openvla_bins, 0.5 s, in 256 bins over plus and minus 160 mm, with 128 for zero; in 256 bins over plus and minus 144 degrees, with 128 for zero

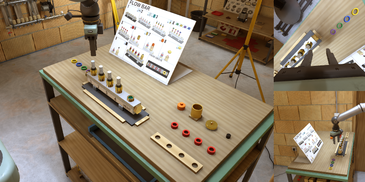R -180 -171 1044, -1 81 59, -6 -59 81, 42. Base. Camera 668, 2 -80 -59

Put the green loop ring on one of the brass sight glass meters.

85 132 206 129 88 99 98 128 128 128
